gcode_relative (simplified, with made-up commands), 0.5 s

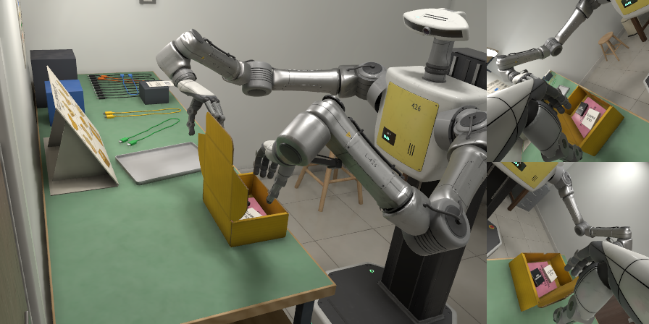R 714 -138 1004, 10 35 -93, -57 78 24, 69, tips 12 8 134, 25 93 135, 6 93 136, -11 94 131. L 662 189 1000, 11 -24 -96, 27 94 -20, 69, tips 12 -9 134, 25 -94 136, 7 -94 135, -11 -94 131. Base. Camera 1099 1002 1510, -37 -82 -44, -92 38 7

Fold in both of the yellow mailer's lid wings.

T1 G91 G1 X-0.2 Y-0.8 Z-0.3 A0.0 B0.0 C0.0 S69.0
T2 G91 G1 X46.5 Y-4.1 Z1.8 A-3.6 B-4.5 C-16.3 S68.8
